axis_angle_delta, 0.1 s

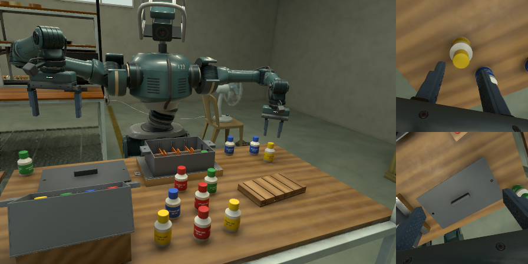R 388 -412 275, 0 -1 -100, -29 -96 1, 110. L 353 417 133, -1 0 -100, -64 -77 1, 47. Base. Camera 1243 -317 492, -87 37 -32, 37 93 6

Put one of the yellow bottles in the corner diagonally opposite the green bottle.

right position: 0.0 0.0 0.0
left position: 0.0 0.1 0.0; rotation: 0.99 0.09 0.07 0.2
base: 0.0 0.0 0.0
